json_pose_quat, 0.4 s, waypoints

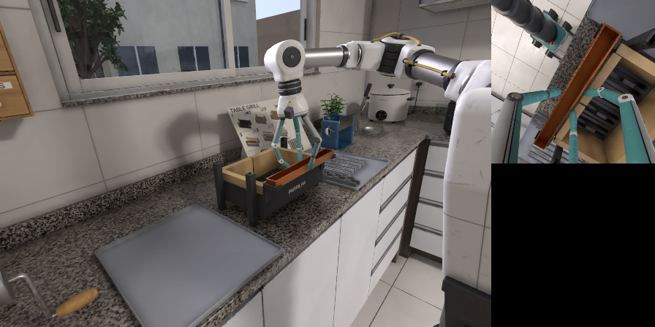R 452 -66 148, -7 -11 -99, 99 14 -8, 53, tips 0 -35 199, 27 17 199, -27 16 199. Base. Camera -21 456 421, 77 -54 -35, -59 -80 -7
{"arm": {"position": [0.452, -0.066, 0.148], "rotation": [0.011, 0.652, 0.756, -0.062], "gripper": 0.053, "thumb": [0.000, -0.035, 0.199], "index": [0.027, 0.017, 0.199], "middle": [-0.027, 0.016, 0.199]}, "base": [0.000, 0.000, 0.000]}

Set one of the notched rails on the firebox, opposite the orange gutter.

{"arm": {"position": [0.460, -0.081, 0.193], "rotation": [0.006, 0.692, 0.720, -0.056], "gripper": 0.052, "thumb": [0.000, -0.034, 0.199], "index": [0.028, 0.016, 0.199], "middle": [-0.028, 0.016, 0.199]}}
